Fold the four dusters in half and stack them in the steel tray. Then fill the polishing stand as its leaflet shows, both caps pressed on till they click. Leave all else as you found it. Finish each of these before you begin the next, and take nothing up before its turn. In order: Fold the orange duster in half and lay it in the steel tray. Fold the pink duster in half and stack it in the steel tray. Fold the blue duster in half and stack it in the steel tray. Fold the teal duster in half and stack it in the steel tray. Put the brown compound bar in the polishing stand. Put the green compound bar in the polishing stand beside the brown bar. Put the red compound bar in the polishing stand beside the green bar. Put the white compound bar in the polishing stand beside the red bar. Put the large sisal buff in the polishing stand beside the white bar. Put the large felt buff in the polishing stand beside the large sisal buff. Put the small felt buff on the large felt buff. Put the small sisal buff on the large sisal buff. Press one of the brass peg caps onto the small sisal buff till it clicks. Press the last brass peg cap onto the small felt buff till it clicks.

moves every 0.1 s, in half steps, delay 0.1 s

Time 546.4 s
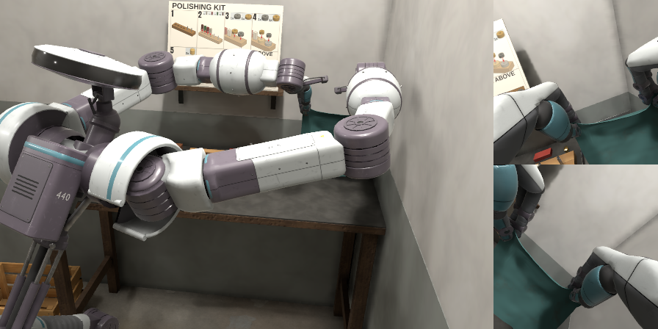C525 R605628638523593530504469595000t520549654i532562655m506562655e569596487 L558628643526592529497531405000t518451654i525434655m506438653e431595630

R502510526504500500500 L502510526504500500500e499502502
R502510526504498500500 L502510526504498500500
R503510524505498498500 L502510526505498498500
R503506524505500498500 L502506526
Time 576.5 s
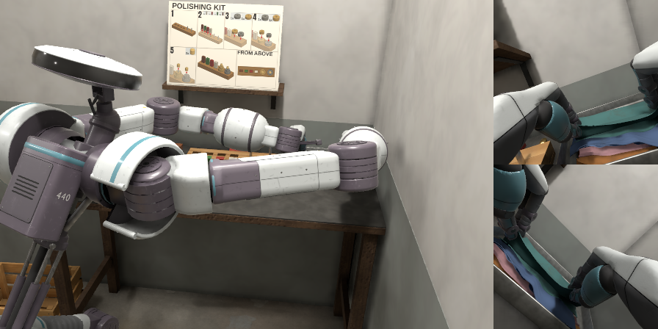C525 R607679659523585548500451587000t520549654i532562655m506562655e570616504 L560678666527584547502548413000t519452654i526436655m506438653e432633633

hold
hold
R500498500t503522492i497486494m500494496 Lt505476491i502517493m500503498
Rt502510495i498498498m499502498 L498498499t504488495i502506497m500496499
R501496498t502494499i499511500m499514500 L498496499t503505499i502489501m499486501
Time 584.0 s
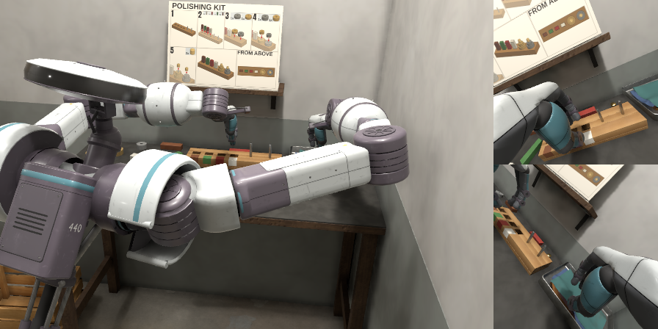C525 R570662641505596527473475593025t521535653i530580655m505581654e581602490 L491657646515595526502526403025t522465653i530419654m506420655e370624618

R476500499502492505500 L432500514500504504500e435498496
R477502497502492505500 L433502517502502505500e436500494
R477502497502492505500 L435504518502502505500e437500492
R477506497502494505500 L434508523500504504500e433500490
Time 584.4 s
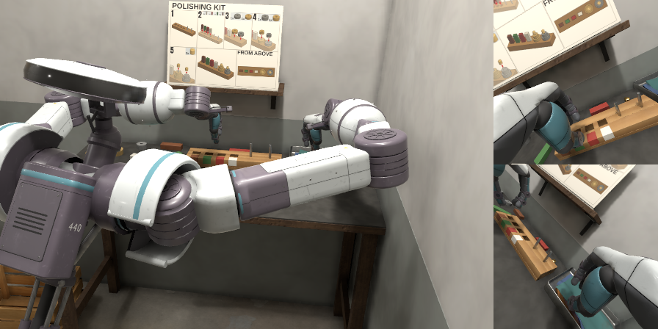C525 R564662640500596529469473591025t521535653i530580655m505581654e581604490 L476657650513596527499527404025t522465653i530419654m506420655e356623617

R479504498502494505500 L435508525500504504500e434500489
R479504498503492504500 L435508530500504504500e433502486
R479504496503492504500 L437510531501504503500e438504484
R479508496502494505500 L437514535501504503500e439504482
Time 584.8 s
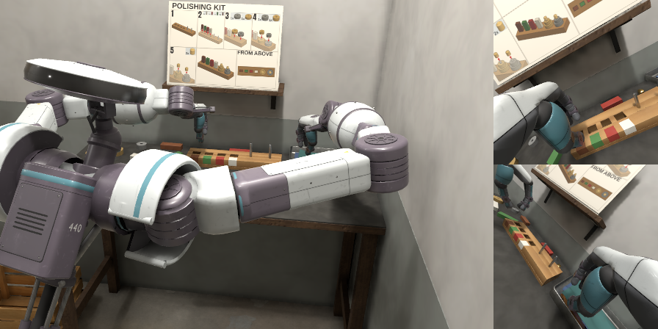C525 R559663640496595530465470589025t521535653i530580655m505581654e582607489 L462659656510596527495527404025t522465653i530419654m506420655e341624615

R479506496504494506500 L438516538502504505500e438506481
R479508496504492506500 L438516538e445504481
R481512497502492505500 L440518539501502503500e447506480
R481508497502492505500 L440518543503504504500e450506479
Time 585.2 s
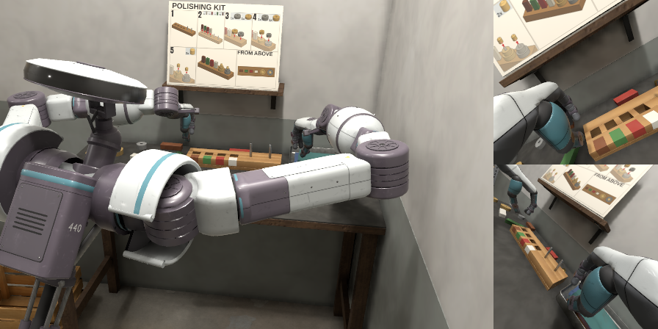C525 R555664639490594532462467586025t521535653i530580655m505581654e582610489 L449662664508596527492528404025t522465653i530419654m506420655e328625611

R481510497502492505500 L439520545502504505500e450508479
R481510497503494504500 L439522545500504504500e455508479
R482510495503494504500 L443520545501504503500e455506479
R484508496503494504500 L449520541503504504500e464506482
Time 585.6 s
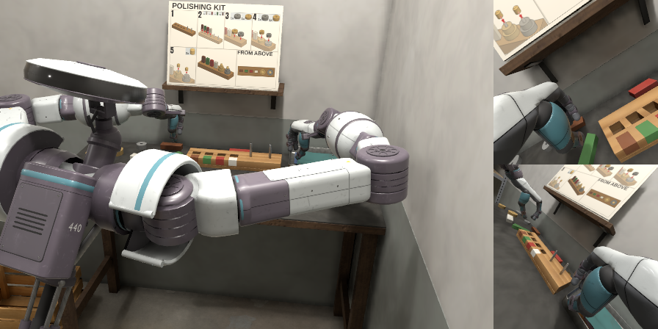C525 R550666639486593533458465584025t521535653i530580655m505581654e583613489 L436667674506596528488528405025t522465653i530419654m506420655e317626606

R488510496500494504500 L454518537e468506484
R489506499500496504500 L467514528502502501500e481504488
R494506499501496503500 L477512519e488504492
R496500500 L488504510
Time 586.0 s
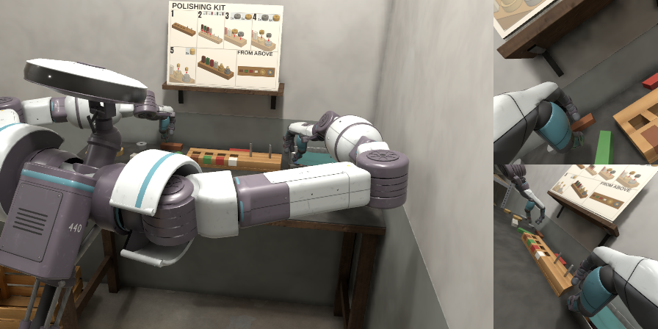C525 R547668638482593533456463582025t521535653i530580655m505581654e583616489 L427670681505596529486529405025t522465653i530419654m506420655e310627603

hold
hold
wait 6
L501500507
L502502514499500502500
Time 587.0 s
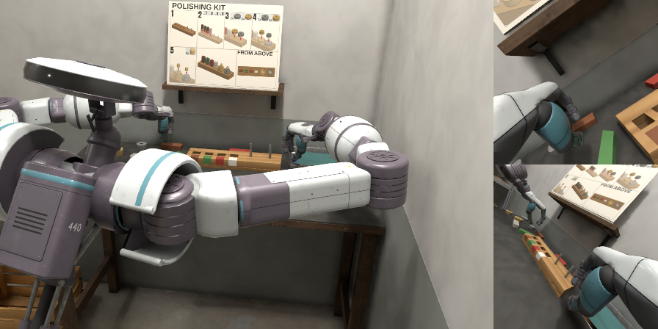C525 R547668638482593533456462581025t521535653i530580655m505581654e583617489 L426671682505596529486529405025t521465653i530419654m506420655e309627602

L502506519
R501500503 L502510526
L503514529
R500500500 L502516530
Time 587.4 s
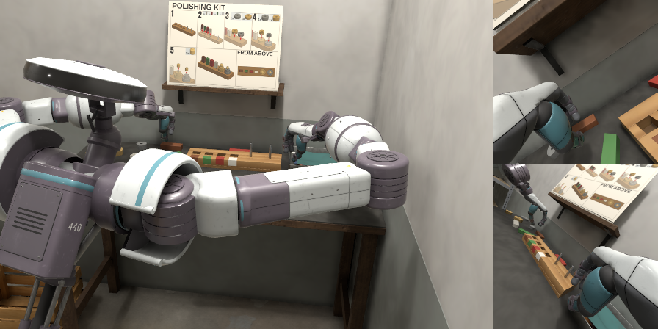C525 R547668638482593533456462581025t521535653i530580655m505581654e583617489 L426672686504596528486529405025t521465653i530419654m506420655e311628603

L501518528
L501522525
L502526521e511506505
L503528520e509506505
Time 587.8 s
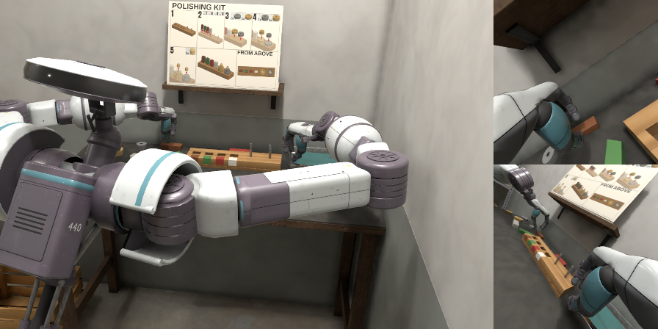C525 R547668638482593533456462581025t521535653i530580655m505581654e583617489 L427676692504596528486529405025t521465653i530419654m506420655e314630604

L502526514e507508504
L502524510e505510503
L501520507e504506502
L500514504e502504501
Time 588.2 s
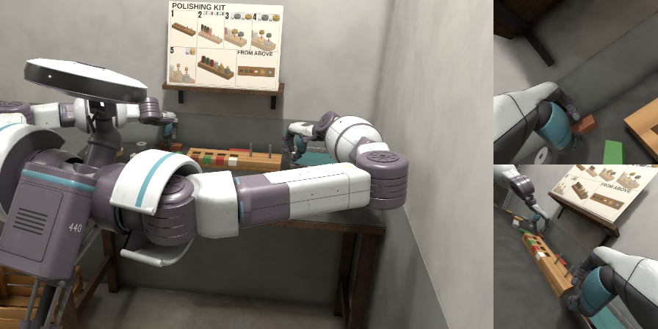C525 R547668638482593533456462581025t521535653i530580655m505581654e583617489 L428682695504596528486529405025t522465653i530419654m506420655e316632605

L499508502e500502500
Le500502500
hold
hold
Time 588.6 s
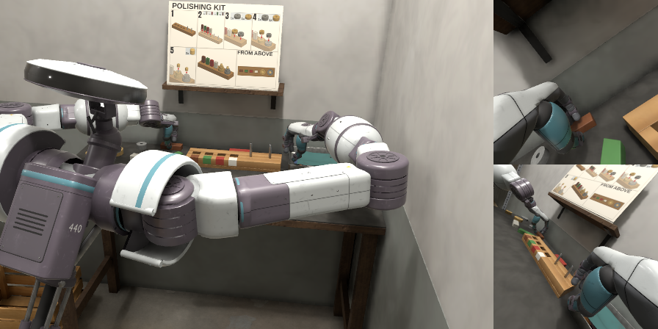C525 R547668638482593533456462581025t521535653i530580655m505581654e583617489 L428684696504596529486529405025t521465653i530419654m506420655e316632605

hold
hold
hold
L499500502
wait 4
L500504500
L500506500
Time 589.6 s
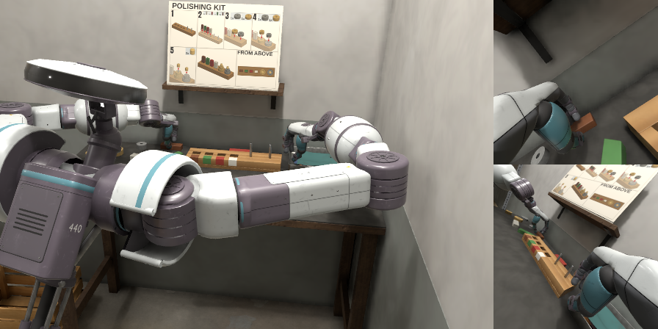C525 R547668638482593533456462581025t521535653i530580655m505581654e583617489 L427684696504596529486529405025t521465653i530419654m506420655e316632605

L500508500
L501508498
L501508498
L500506500
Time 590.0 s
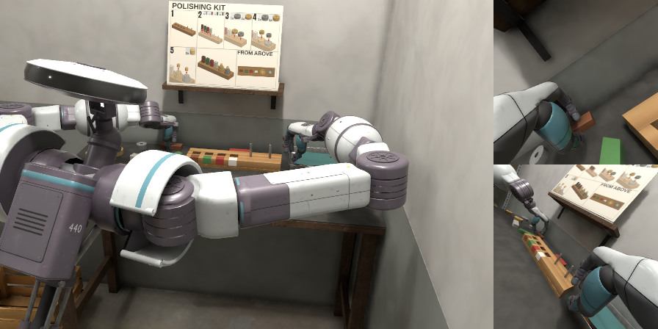C525 R547668638482593533456462581025t521535653i530580655m505581654e583617489 L428685696504596529486529405025t522465653i530419654m506420655e316633605

L500506500
L500508500m500499500
L500500500
L499500502
